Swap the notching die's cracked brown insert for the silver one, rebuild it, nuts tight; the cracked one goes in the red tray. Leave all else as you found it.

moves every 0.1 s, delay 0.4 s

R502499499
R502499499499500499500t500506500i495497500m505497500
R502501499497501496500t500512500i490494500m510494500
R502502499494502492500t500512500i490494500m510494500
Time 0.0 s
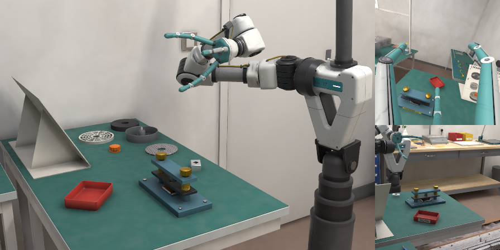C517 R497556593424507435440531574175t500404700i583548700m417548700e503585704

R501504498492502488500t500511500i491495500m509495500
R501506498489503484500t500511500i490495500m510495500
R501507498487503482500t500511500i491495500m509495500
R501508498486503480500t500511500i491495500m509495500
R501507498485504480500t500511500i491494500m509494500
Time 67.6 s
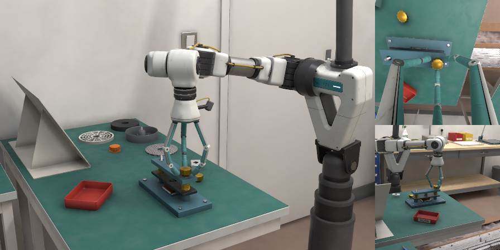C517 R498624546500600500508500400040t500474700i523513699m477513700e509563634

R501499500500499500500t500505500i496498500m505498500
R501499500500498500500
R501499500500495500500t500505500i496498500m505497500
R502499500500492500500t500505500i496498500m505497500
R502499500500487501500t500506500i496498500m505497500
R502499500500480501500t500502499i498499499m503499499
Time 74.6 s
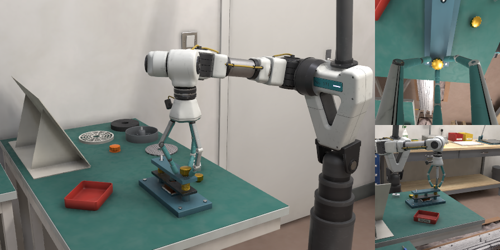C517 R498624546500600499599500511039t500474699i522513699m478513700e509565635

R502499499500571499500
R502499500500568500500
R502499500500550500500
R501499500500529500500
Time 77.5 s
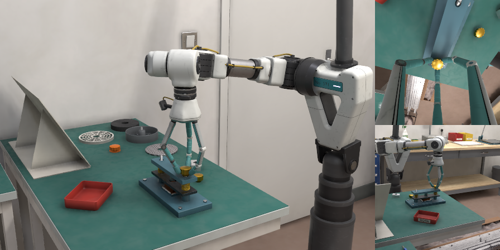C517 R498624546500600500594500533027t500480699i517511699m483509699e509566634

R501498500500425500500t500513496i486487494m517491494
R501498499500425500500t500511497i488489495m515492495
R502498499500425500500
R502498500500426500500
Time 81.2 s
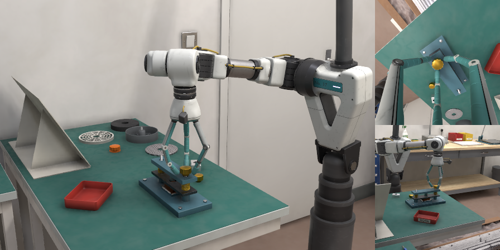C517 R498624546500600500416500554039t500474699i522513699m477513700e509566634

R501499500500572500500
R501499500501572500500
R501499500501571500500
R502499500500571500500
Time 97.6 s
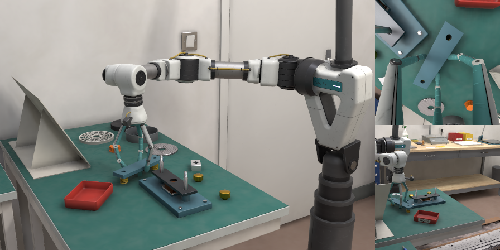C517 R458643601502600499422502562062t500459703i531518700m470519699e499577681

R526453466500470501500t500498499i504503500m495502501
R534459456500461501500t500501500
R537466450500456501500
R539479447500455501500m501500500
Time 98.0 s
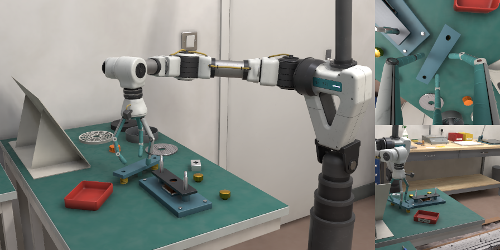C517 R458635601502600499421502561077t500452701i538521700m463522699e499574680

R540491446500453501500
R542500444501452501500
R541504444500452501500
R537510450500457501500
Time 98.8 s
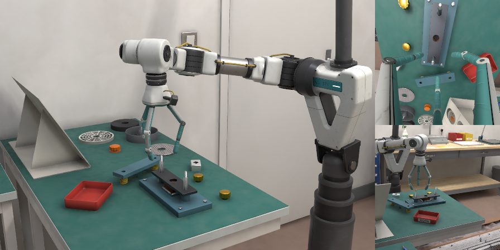C517 R479620571501600500403501477085t500451700i542524700m458525700e502566655

hold
hold
hold
hold
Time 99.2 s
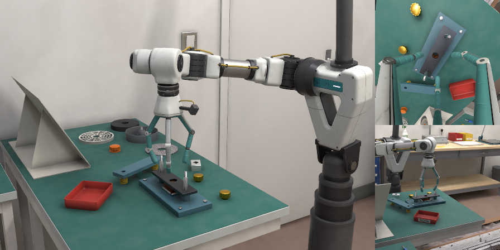C517 R486625561500600501414500450085t500451700i542524700m458525700e504569647

R501505500
R502513500500500501500
R502522501
R502526501
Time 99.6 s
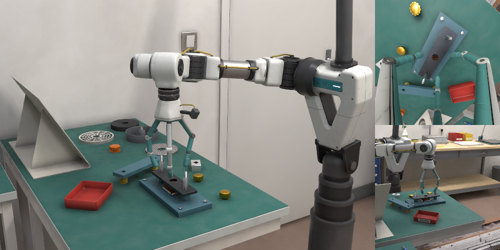C517 R487628561500600500415501448085t500451700i542524700m458525700e503570647

R502525501
R502519500
R502511499
hold
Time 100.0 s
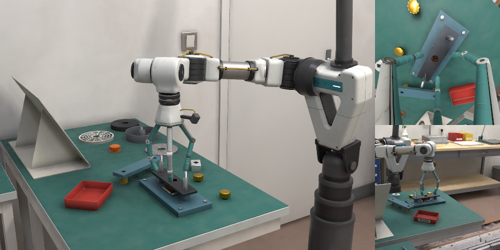C517 R487632561500600500415500448085t500451700i542524700m458525700e503571648

R501502500
R501500500
hold
hold
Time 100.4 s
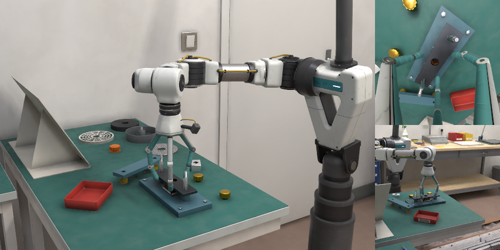C517 R487639561500600500415500448085t500451700i542524700m458525700e502575648

Rt500513500i489494500m511493500
Rt500520500
Rt500519500
Rt500514499i494495499m506496499
Rt500522496i493492498m508493498
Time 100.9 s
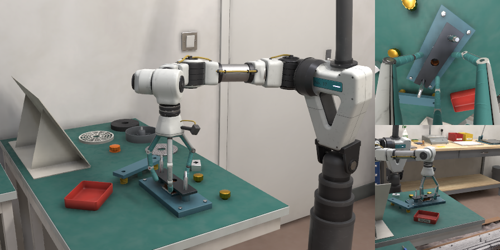C517 R487639561500600500415500448085t500451700i542524700m458525700e502575648

Rt500525494i491489497m510490497
Rt500525494i490485497m511486497
Rt500525494i489482496m511483497
Ri488478495m512480496
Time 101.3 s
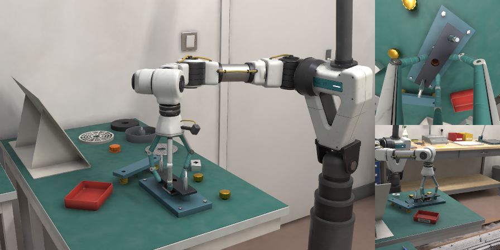C517 R487639561500600500415500448064t500465701i533522700m467521700e502575648

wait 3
R502493500
R502486500
R502474500
R502464500
R502457500
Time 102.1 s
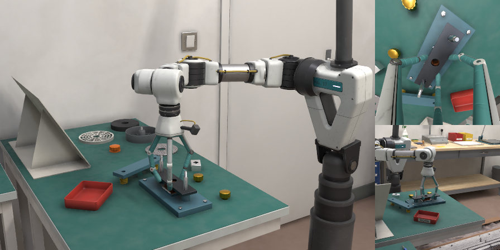C517 R487639561500600501415500448060t500465701i532520699m469520700e502575648

R503452500e505475495
R507453502500499500500
R513458504
R526479510
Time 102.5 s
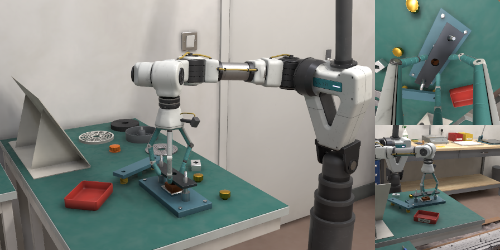C517 R487634561500600500415500448060t500465701i532520699m469520700e503573648

R537501514501500499500
R545520518
R548530519501499498500
R548535519
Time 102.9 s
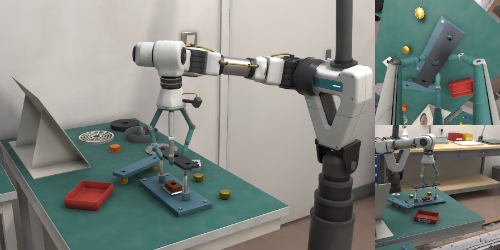C517 R489619562499600500415500447060t500465701i532520699m469520700e504565648

R546536518501499498500
R539536514
R529534510
R517529506
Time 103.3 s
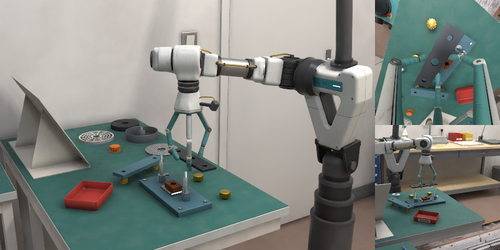C517 R502625567500600501415501447060t500465701i532520699m469520700e502568653

R509523503500500499500
R504517501
R502514500
hold
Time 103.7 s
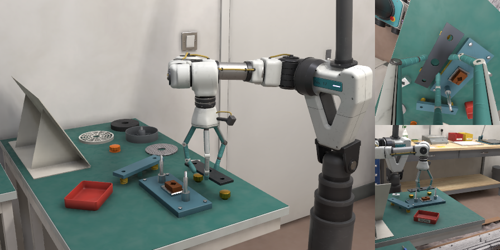C517 R512636571501600501416502446060t500465701i532520699m469520700e500574658

R501503500
hold
hold
R501500500t500505499i499499500m500499500
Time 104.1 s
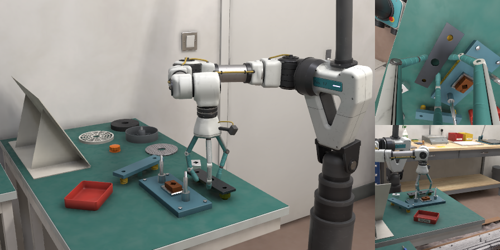C517 R514644572502600501416502446060t500465701i532520699m469520700e500578659

Rt500501500i500501500m500500501
Rt500499500i501500500m499500500
R501498500t500499500i501500500m499500500
R501491500t500499500i502500500m498500500
R501480499t500498500i503501500m497501500
R496465497t500491499i508503500m492503500
R488453494t500487498i510505500m490504500e502475495
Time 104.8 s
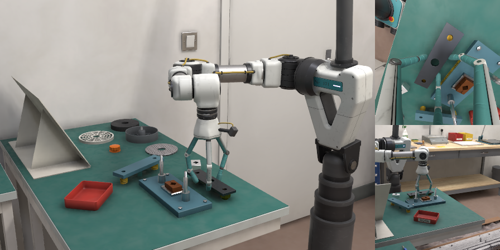C517 R514645572502600501416502446063t500463701i533521699m469521700e500579659

R474449489500501501500t500492499i507503500m493502500
R460451483i502500500
R448463479499501502500t500502500i499499500
R443477476
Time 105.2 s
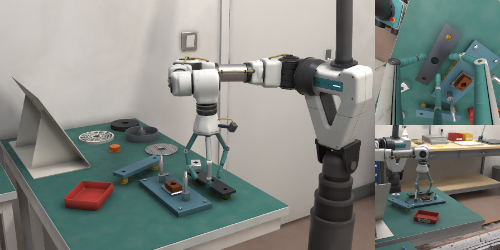C517 R514640572502600501416503446071t500459701i536522699m465522700e500577658

R447499479
R457517483499501502500
R473525489
R487524495
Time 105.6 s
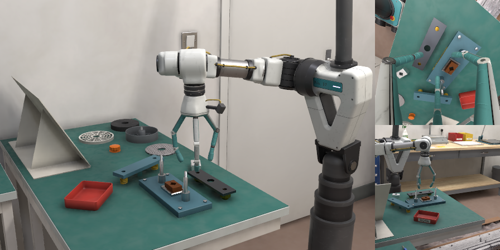C517 R505627568502600501415502447086t500450700i543525699m458524700e501569654

R497516498
hold
hold
hold
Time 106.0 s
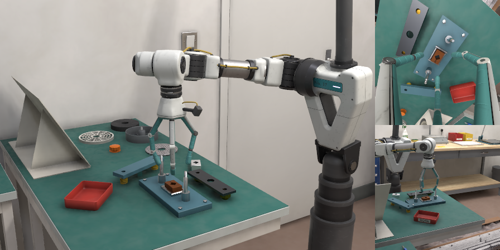C517 R488628561501600500415501448084t500452700i542524699m458524700e503569648

hold
R501505499t500503500i498499500m502499500
R501511499t500508500i493496500m507496500
R501519499t500506500i495497500m504497500
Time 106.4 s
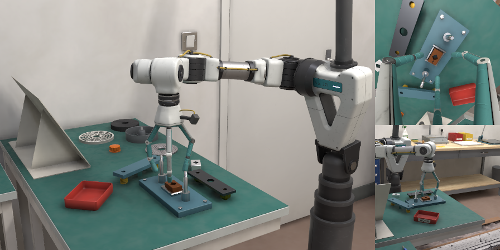C517 R486632561500600500415500448084t500452700i542524699m458524700e503571648

R502524499t500511498i486492498m514492498
R502522499t500502500i499499500m502499500
R502517500t500503500i497498500m503498500
R501510500t500514498i483490497m517490496
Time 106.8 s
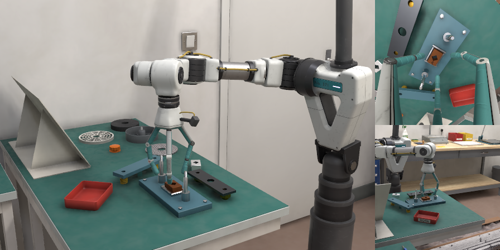C517 R486633561500600500415500448078t500455700i540523699m461523700e503572648

Rt500502500i498499500m501499500
R501501500i503502501
Rt500494501m490506502
hold
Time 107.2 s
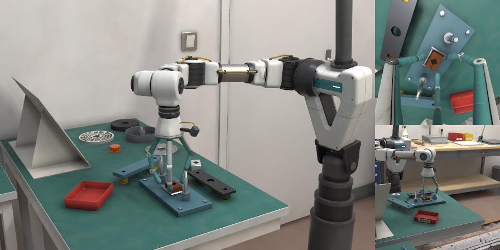C517 R486641560500600500415500448062t500463699i532519699m468518699e502576648

hold
hold
Rt500512500i490494500m510494500
Rt500515500i486492500m514492500
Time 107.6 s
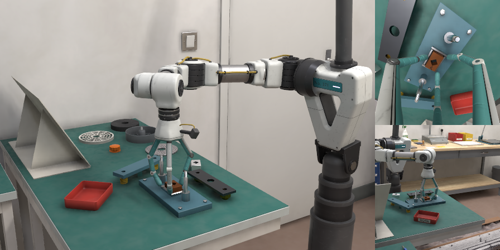C517 R486642560500600500415500448060t500463699i531518699m469518699e502576648

Rt500514500i486492500m514492500
Rt500515499
Rt500517498i491494499m508494499
Rt500519497i489491498m510491499
Rt500522495i487487497m513488498
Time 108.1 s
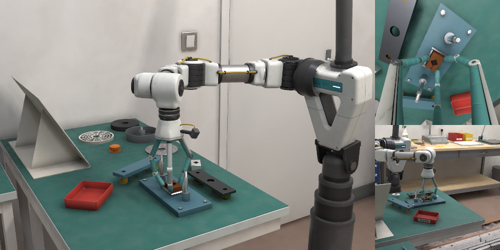C517 R487642561500600500415500448039t500471700i521512700m479512699e502576648

Rt500525493i488484495m513485496
Ri490482494m512483494
Ri493481494m508482494
hold
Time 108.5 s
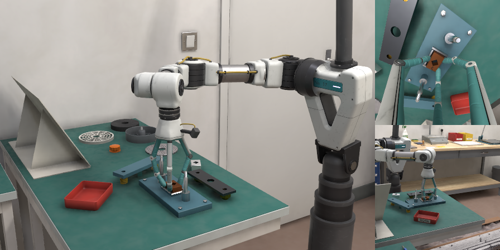C517 R487642561500600500415500448032t500472702i515512701m484512701e502576648

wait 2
R501497500
R501494500
R501491500500500500500
R501487500
R501478500
R498470499499501501500
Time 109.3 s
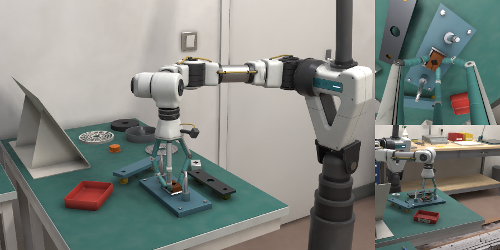C517 R486642561500600500415500448030t500472702i515510700m486510701e502576648

R487469499498505502500
R472474498495511503500
R454481498492517504500
R442486498490522505500
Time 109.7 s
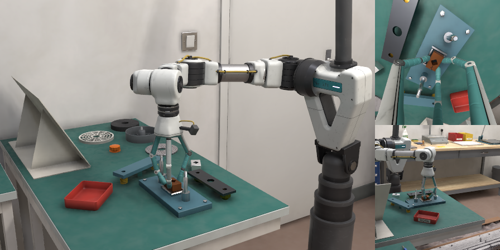C517 R486639561500600500415500448030t500472702i515510700m486510701e502575648

R434490497489525507500
R431492497488526507500
R430492497488526508500
R430492497488526507500
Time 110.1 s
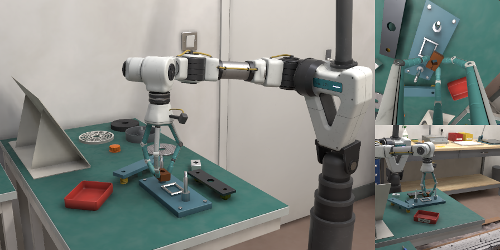C517 R476631559497600494409495459030t500471702i515510700m486510701e503571649

R430493497488526508500
R432494496488526508500
R439498496489524507500
R449503497490520506500
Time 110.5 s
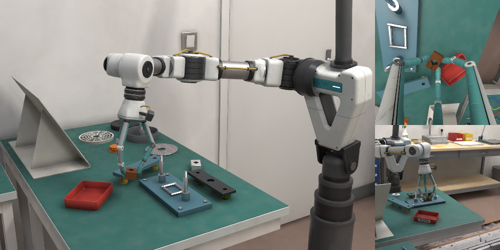C517 R453628558487598484402485487030t500471702i515510700m486510701e503571649

R468509498494513504500
R484513499
R496511500
hold
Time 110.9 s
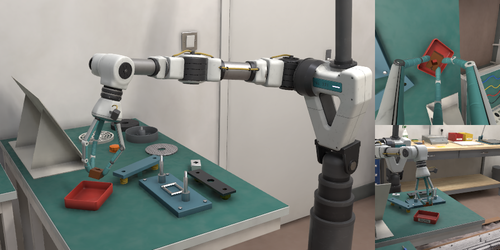C517 R433627556476595478403479514030t500471702i515510700m486510701e504571643

R503501500499500501500
hold
hold
hold
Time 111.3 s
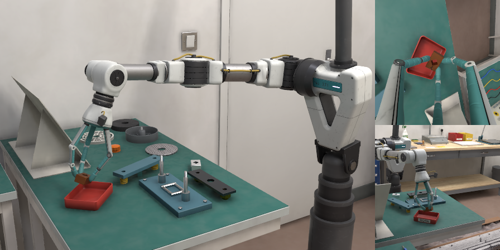C517 R424631556471593476406477526030t500471702i515510700m486510701e506573639

hold
hold
hold
R503497501
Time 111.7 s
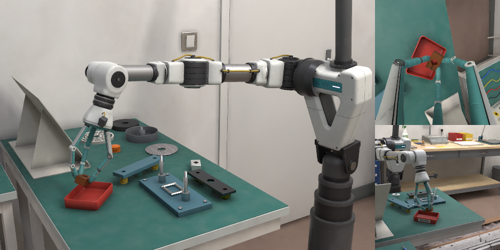C517 R424632555470592475406477526030t500471702i515510700m486510701e505573640

hold
hold
R503497501
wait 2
R503506501
R503515501
R503523501
R502524501
